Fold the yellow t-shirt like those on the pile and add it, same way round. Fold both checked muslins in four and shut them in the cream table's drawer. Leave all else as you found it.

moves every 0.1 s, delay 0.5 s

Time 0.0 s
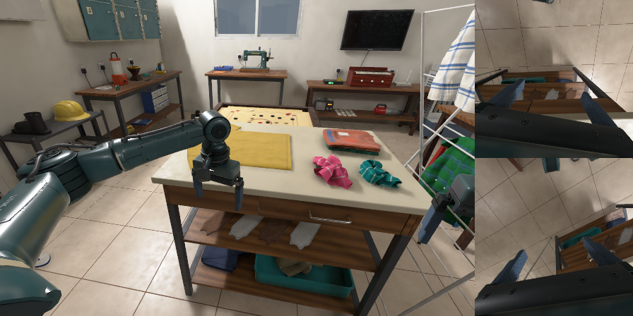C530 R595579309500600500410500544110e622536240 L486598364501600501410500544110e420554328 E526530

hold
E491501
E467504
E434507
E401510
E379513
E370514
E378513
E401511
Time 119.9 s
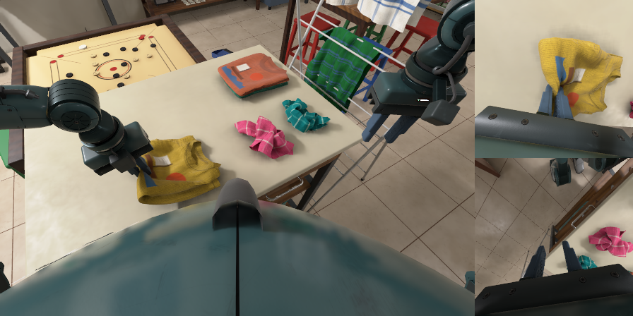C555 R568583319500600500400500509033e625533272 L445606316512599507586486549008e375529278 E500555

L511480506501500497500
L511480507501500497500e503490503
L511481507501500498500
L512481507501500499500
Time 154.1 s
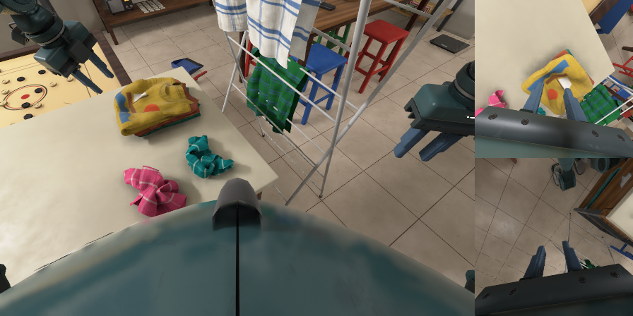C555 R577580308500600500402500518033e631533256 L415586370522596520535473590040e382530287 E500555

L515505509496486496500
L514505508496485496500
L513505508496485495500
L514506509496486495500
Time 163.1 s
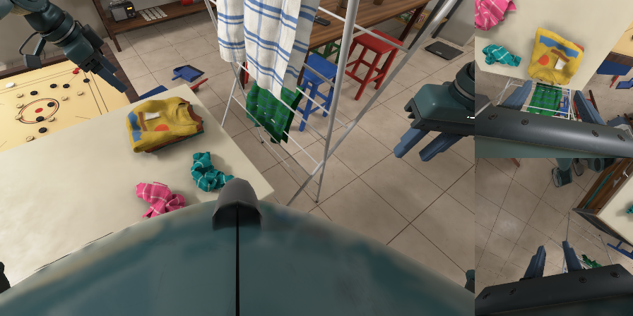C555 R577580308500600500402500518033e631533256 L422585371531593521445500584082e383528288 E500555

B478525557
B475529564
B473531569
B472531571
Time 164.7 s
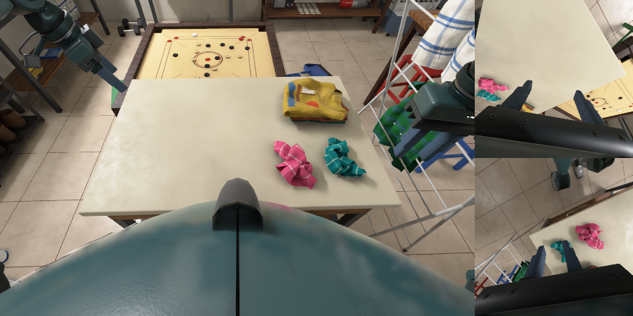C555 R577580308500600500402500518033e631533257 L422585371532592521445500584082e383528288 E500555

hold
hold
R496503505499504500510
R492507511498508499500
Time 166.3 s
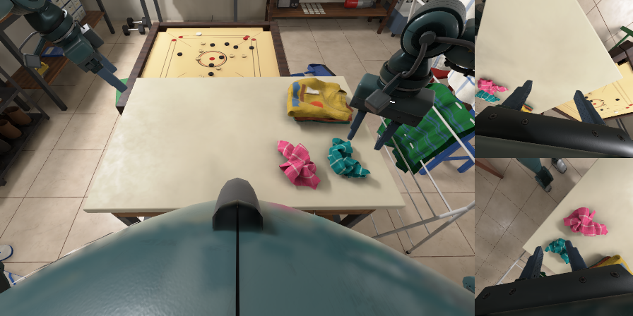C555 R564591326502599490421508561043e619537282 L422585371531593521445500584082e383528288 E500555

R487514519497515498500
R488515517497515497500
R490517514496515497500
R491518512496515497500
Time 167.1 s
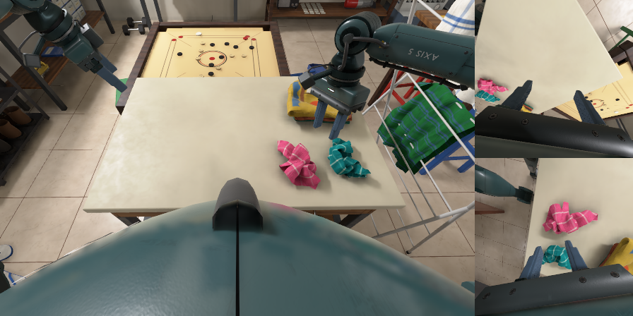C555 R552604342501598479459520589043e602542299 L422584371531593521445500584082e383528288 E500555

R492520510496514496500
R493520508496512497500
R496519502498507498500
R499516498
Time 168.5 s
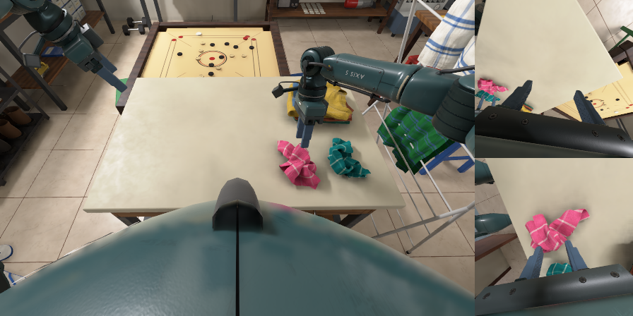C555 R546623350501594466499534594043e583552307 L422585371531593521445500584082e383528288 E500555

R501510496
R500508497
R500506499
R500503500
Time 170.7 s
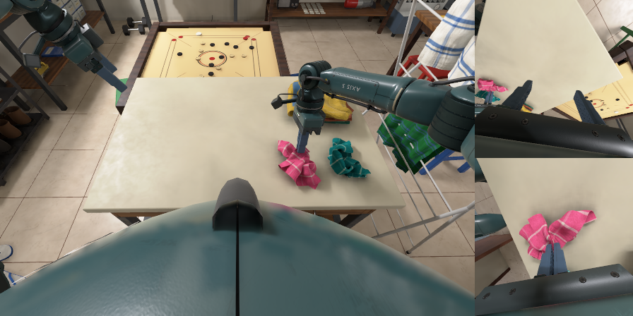C555 R546631348501594466499534594003e584556306 L422585371531593521445500584082e383528288 E500555

R497466495503500500500 L502500481497502500500
R495466495503500500500 L502500483498502500500
R493467495504500500500 L502500485499503499500
R491468495504500500500 L502500488500504498500
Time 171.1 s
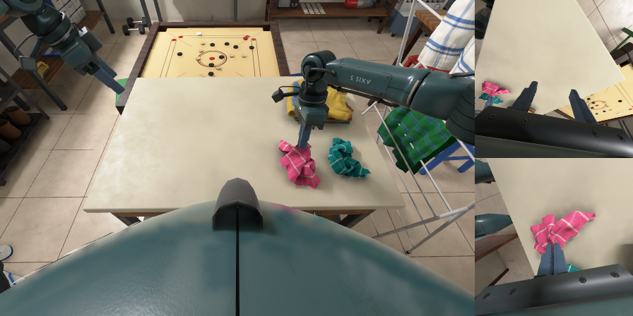C555 R545620346501595470499530595003e589550305 L423585365531593518447501585060e381528285 E500555

R490467495504500500500 L502500490500505497500
R488467495504500500500 L503500491500505497500
R488468495504500500500e501482500 L503500491500505497500e496497493
R488468496504500500500 L502500490500505497500e496497493
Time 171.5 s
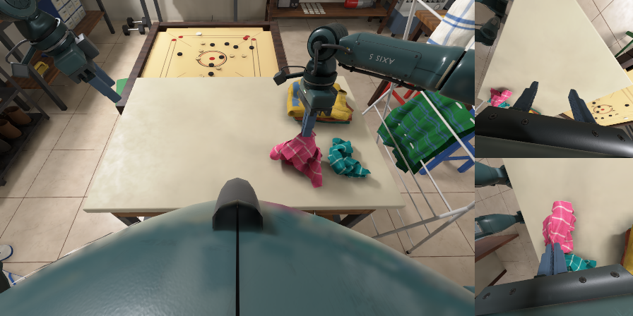C555 R543605344501597476499524597003e594543304 L424585357532594514450504587060e377528281 E500555

R489468495504500500500 L503500491500505498500e496501493
R489468495505500501500 L502501491500505498500
R488468496505500501500 L502500491501505497500
R486468496504500500500 L503499491501505496500
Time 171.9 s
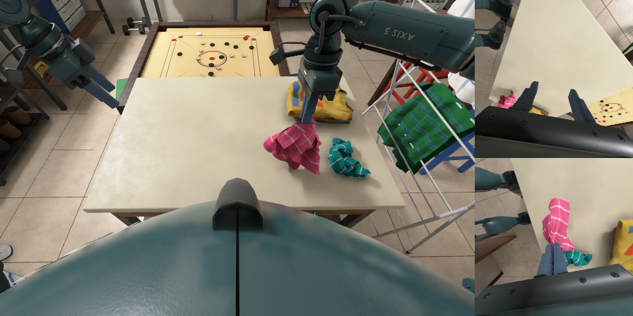C555 R538590342501598483499517598003e595536304 L425585353537592512457505590060e375528278 E500555

R485469496503500499500 L504500491502506495500
R484469497502500500500 L504501491502508494500
R483469497502500500500 L505500491502508494500
R483470498502500500500e485477503 L504500492502508494500
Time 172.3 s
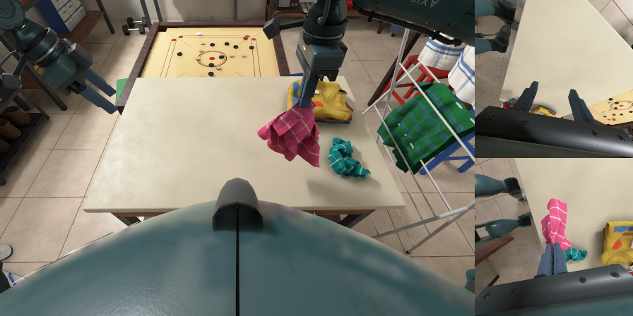C555 R533576340500600490499510600003e594529304 L426585349541591510465506593060e374529275 E500555

R483470498502500500500e486472500 L504500491503508494500
R482470498502500500500e485475500 L505500491503508494500
R483470497502500500500e484473498 L505500491503508494500
R483470498503500500500e484472496 L504500492503508493500
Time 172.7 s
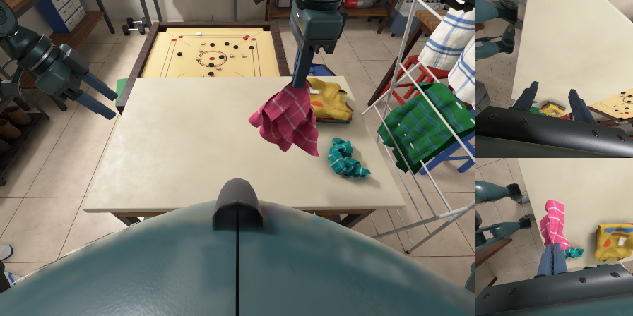C555 R526562339500600494499506600003e589522306 L428585345549587508475505597060e372531272 E500555

R483471498e484478497 L504500492502508494500
R487477498502500500500e487485498 L503500493502506495500
R491485499e491487497 L502500496501504497500
R496492500e496491497 L501500498
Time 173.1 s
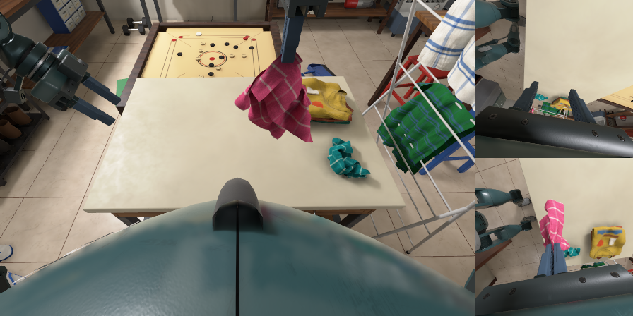C555 R518548337500600497499503600003e582510306 L430585341558582505488503599060e371533269 E500555

L501500499500501499500
hold
R500501500
hold
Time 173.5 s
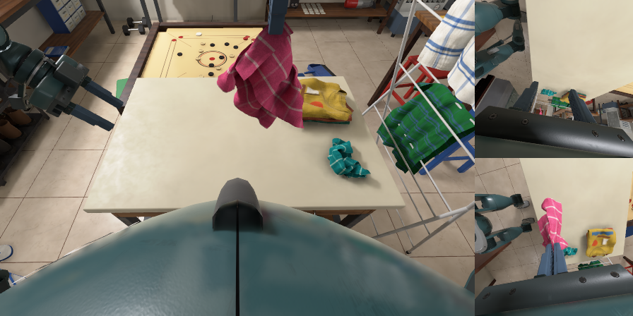C555 R512538337500600500499500600003e577502304 L431585338564577501498500600060e370534268 E500555

hold
hold
hold
hold
hold
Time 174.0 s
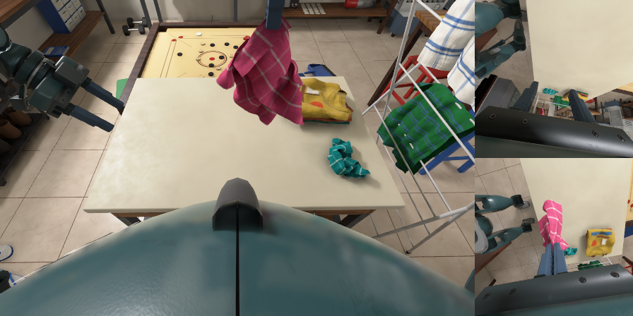C555 R512538337500600500499500600003e576501304 L431585338565576501499500600060e370534268 E500555

hold
hold
hold
hold
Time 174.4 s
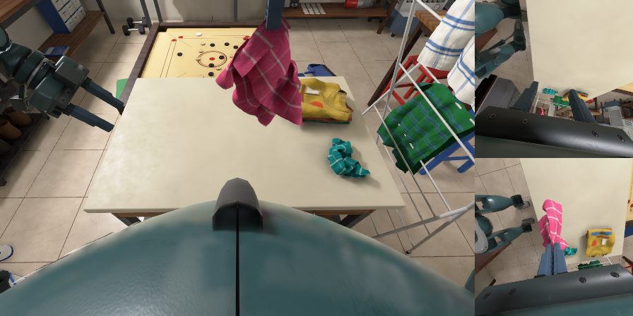C555 R512538337500600500499500600003e576501304 L431585338564576501499500600060e370534268 E500555

hold
hold
hold
hold
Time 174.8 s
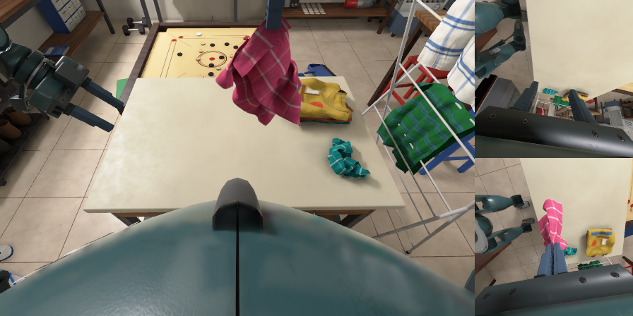C555 R512538337500600500499500600003e576501304 L431585338564576501499500600060e370534268 E500555

L506500500500500497500
L512500500500500493500
L518500501500500489500
L522500501500499486500
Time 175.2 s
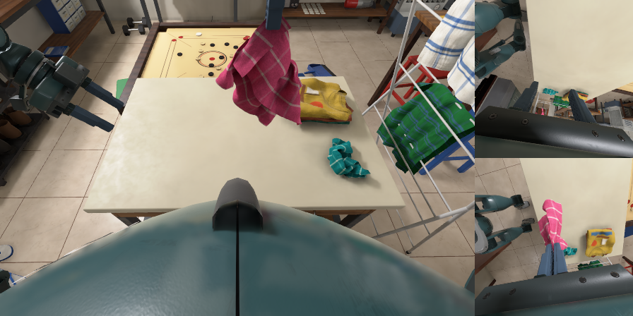C555 R512538337500600500499500600003e576501304 L431585338564576501499500600060e370534268 E500555

L524500500501499485500
L524500500501500485500
L524499501500500485500
L525500501500500485500
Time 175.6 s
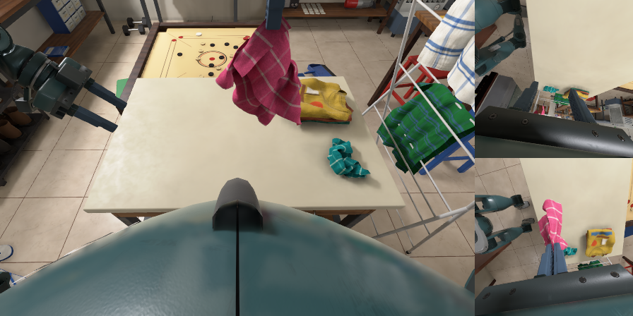C555 R512538337500600500499500600003e576501304 L435585338570572501499500600060e370536268 E500555

L528501500500500486500
L530502500500500487500e506518507
L530501500500500488500e507525505
L530501500500500488500e509528505
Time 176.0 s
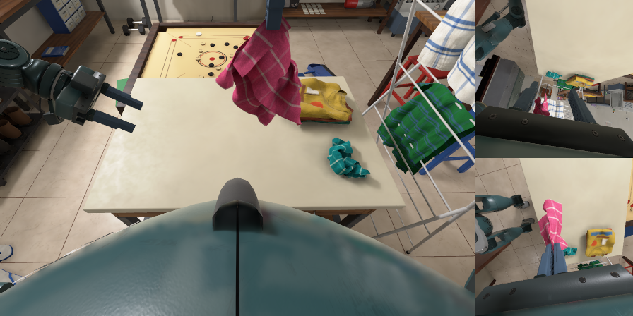C555 R512538337500600500499500600003e576501304 L446585338584554501498500600060e371541270 E500555

L531502500501500488500e511529505
L529502500501500488500e512530504
L522501500500499491500e510524502
L515500500500499494500e508516502
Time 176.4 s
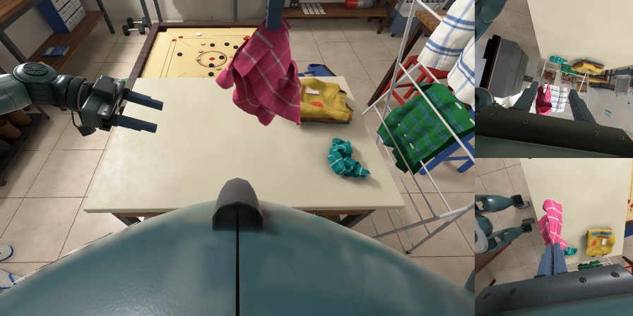C555 R512538337500600500499500600003e576501304 L458585338593535501499500600060e374549273 E500555

L507500500500500497500
L502501500
R500500500
L500500500
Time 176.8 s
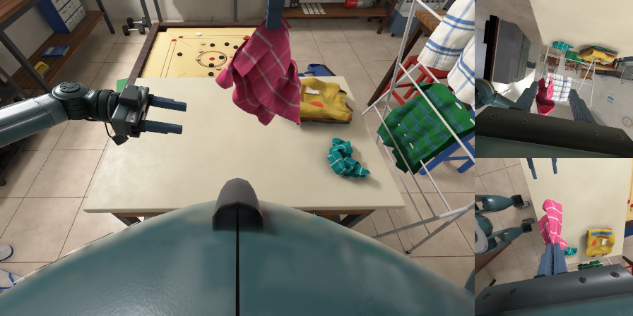C555 R512538337500600500499500600003e576501304 L471586338598518501499500600060e379561275 E500555

hold
L501500500500500499476
L505501500500500496500
L509502500500500493500e507516499
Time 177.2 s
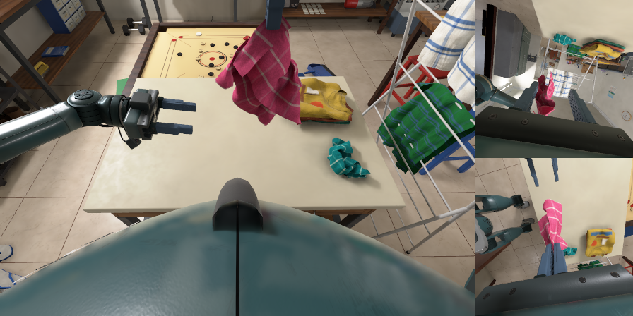C555 R512538337500600500499500600003e576501304 L474586338599514501499500600060e380563275 E500555

L514502499500500490500e512525498
L518503498500500488500e517530497
L519504499500500487500e521532497
L519504499500500486500e524533496
L519504498500500486500e526532495
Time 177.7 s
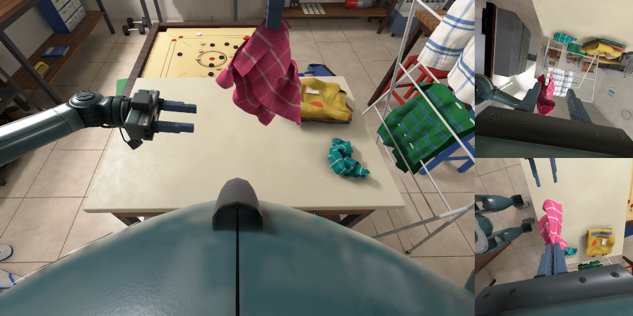C555 R512538337500600500499500600003e576501304 L475586339599510501499500600041e382567276 E500555

L519504498500499487500e528531494
L519503499500499487500e530529494
L519503499500500487500e533527495
L518504499500500487500e535525495
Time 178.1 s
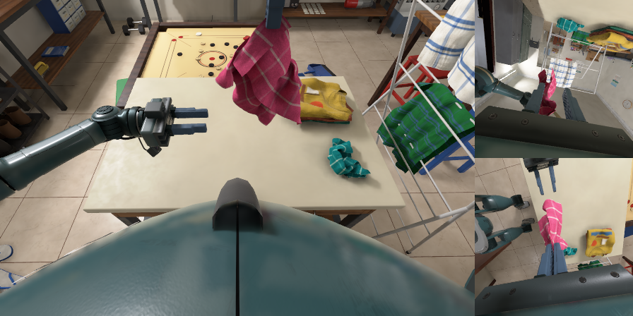C555 R512537337500600500499500600003e576501304 L483588338600492501499500600036e391580274 E500555

L518504498500500487500e537523494
L518504498500500486500e539520495
L518504499500500486500e540516496
L518504499500500487500e541513497
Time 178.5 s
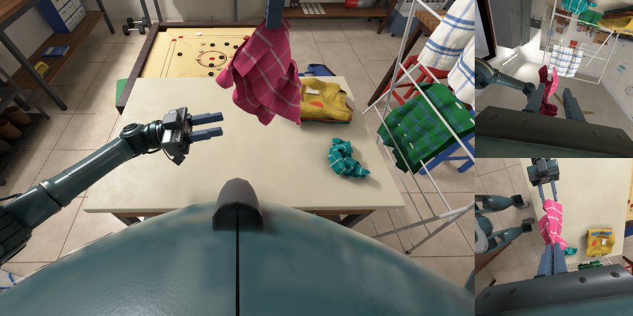C555 R512538337500600500499500600003e576501304 L491589337596471501499500600036e404593272 E500555

L517503499501500488500e540509498
L517498499500500491500e532506498
L517493499500500496500e523504497
L516489500e517503496
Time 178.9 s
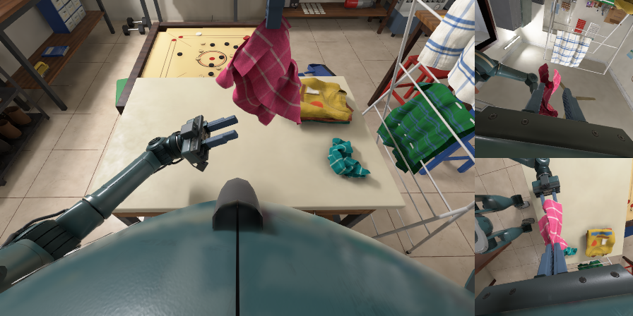C555 R512537337500600500499500600003e576501304 L499591337588452501499500600036e421602270 E500555

L516487501e516502496
L516487501e516501496
L515488500e512500498
L512491500e507500500
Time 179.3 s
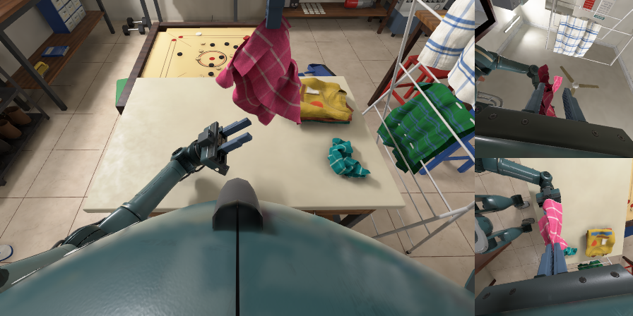C555 R512537337500600500499500600003e576501304 L507591336579439501499500600036e436605269 E500555

L508494500e504500500
L504496500e502500500
hold
L500500500
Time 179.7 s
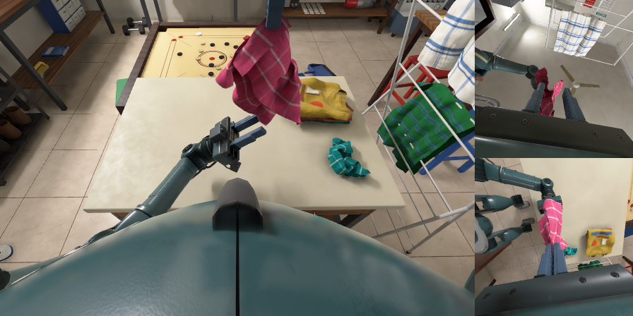C555 R512537337500600500499500600003e576501304 L514586337579439501499500600036e443606268 E500555

hold
L500500500500500500464
hold
hold
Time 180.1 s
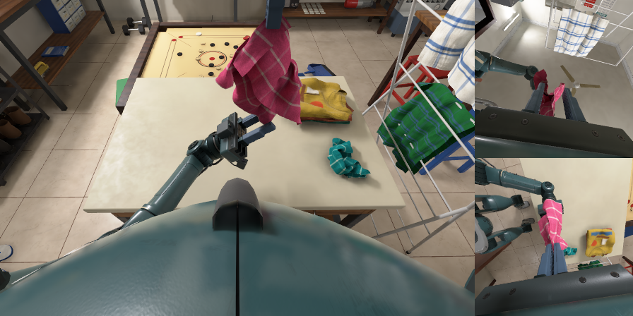C555 R512537337500600500499500600003e576501304 L517583337579439501499500600036e444606268 E500555

hold
hold
hold
hold
hold
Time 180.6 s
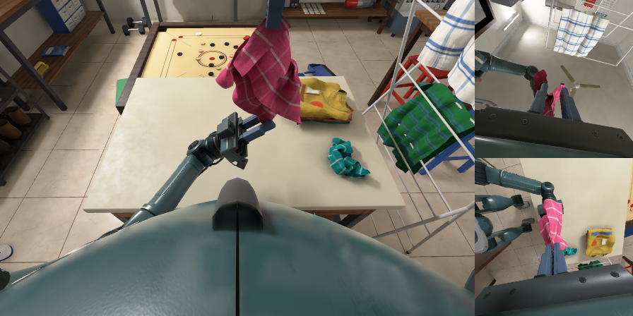C555 R512537337500600500499500600003e576501304 L517583337579439501499500600017e444606268 E500555

hold
hold
hold
hold
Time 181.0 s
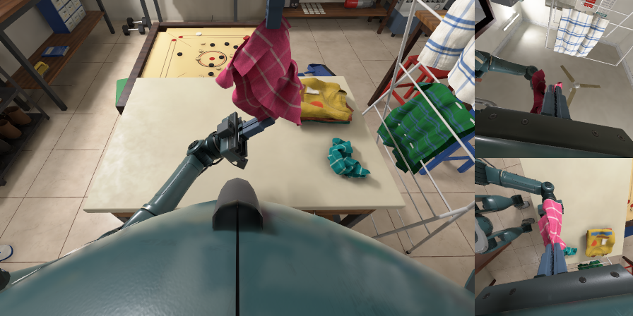C555 R512537337500600500499500600003e576501304 L517583337579439501499500600002e444606268 E500555

R502501500 L495498500500500504500
R505502500 L489496500500500508500
R507502500 L484493500500500512500
R508502500 L481492500500500515500e460496500
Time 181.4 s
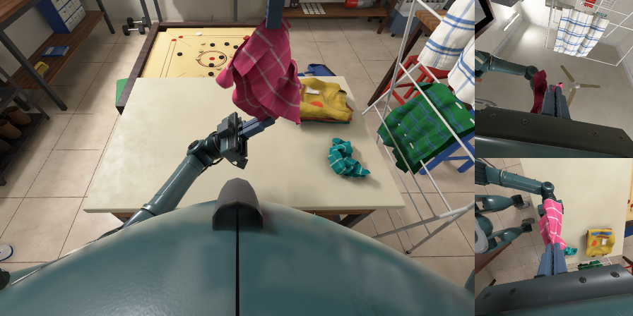C555 R512537337500600500499500600003e576501304 L517583337579439501499500600002e444606268 E500555

R509503500 L478491500500500517500
R509503500 L477491500500500517500
R509503500 L478491499500500517500
R509503501 L479491499500500516500
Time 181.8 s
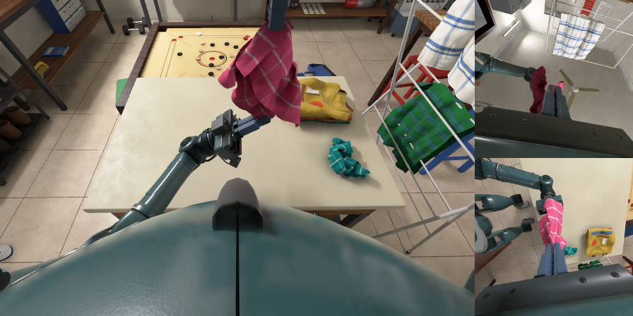C555 R514538337500600500499500600003e578502304 L513582337586448501499500600002e436606267 E500555

R508504500 L482490500499500517500
R508505500 L487488501499500517500
R508505500 L491487500500501517500
R507504500 L493487500500501517500e474470517
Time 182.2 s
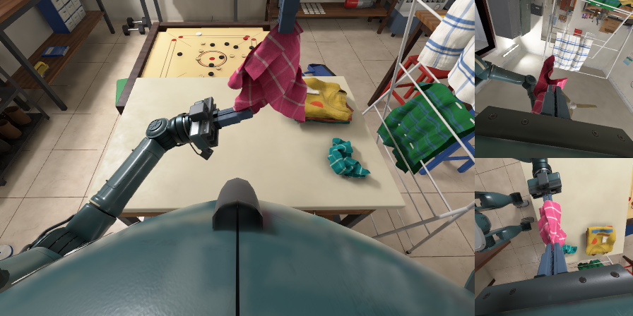C555 R518539337500600500499500600003e582503303 L503578336596472501498500600002e417601269 E500555

R507504501 L492487500500500517500e476468517
R507505501 L491487500500500517500e480468516
R507505500 L491487500500501517500
R508505500 L491487501500501517500
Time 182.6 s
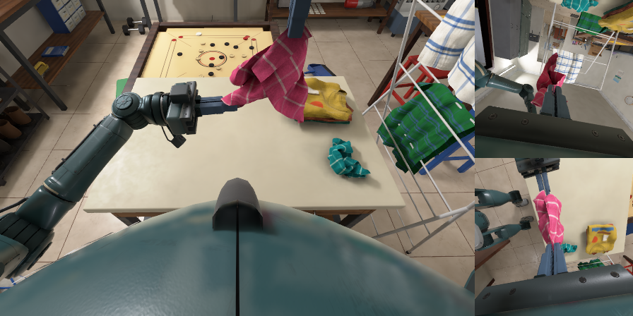C555 R521541337500600500499500600003e585504302 L497572336600498501499500600002e403591274 E500555

R507505500 L491486500500500517500
R505506500500500501500 L492485500500500517500
R503510500500500503500 L496484500499500517500
R501513500500500504500 L498482500499500517500
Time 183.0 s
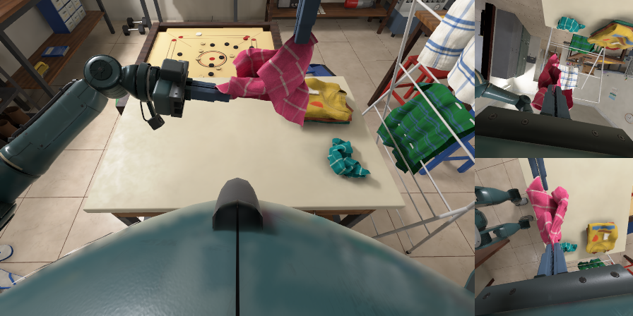C555 R524544337500600500499500600003e588506301 L493567336597524501499500600002e394577281 E500555

R501514500500500504500 L500481500500500517500
R500514500500500504500 L499481500500500517500
R500515500500500504500 L498481501500500517500
R500514500500500504500 L499481500500500517500
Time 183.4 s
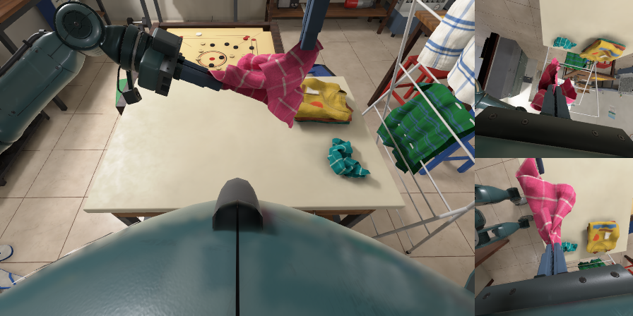C555 R527547337498600500499500600003e591508301 L490560336587549501499500600002e392564289 E500555

R500514500500500504500 L499480500500500517500
R500514500500500503500 L499481500500500516500
R500511500500500503500 L499484500500500513500
R500507500 L498489500500500509500
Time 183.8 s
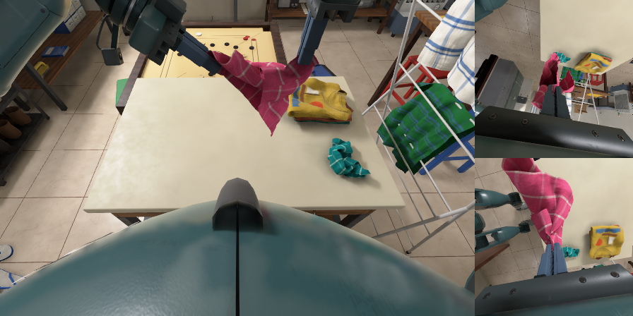C555 R527553337492600500499500600003e595513300 L490552336572570501498500600002e397551298 E500555

R500504500 L499494500500500504500
hold
hold
hold
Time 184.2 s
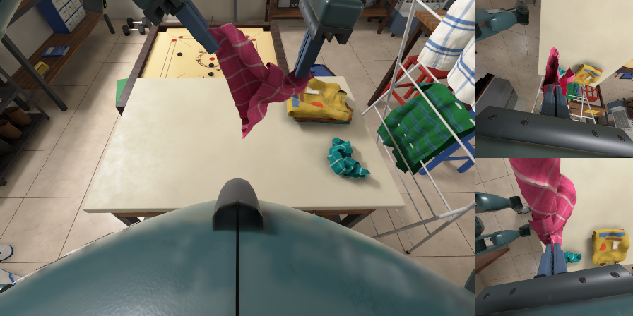C555 R527559337487599500499500600003e597516300 L489544336553585501498500600002e404538305 E500555

hold
hold
hold
hold
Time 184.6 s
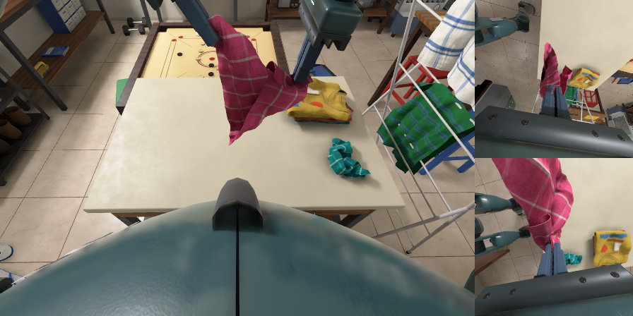C555 R527560337486599500499500600003e598517300 L489542336550587501498500600002e406535306 E500555

hold
hold
hold
hold
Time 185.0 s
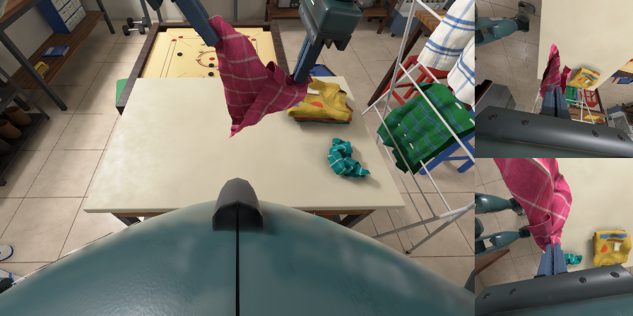C555 R527560337487599500499500600003e598517300 L489542336550587501498500600002e406536306 E500555

hold
hold
R500500500500500500540
R500500500500500500540
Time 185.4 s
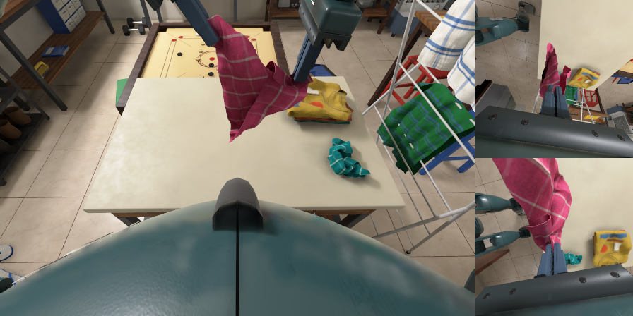C555 R527560337487599500499500600003e598517300 L489542336550587501498500600002e406536306 E500555

R500500500500500500540
R500500500500500500536
hold
hold
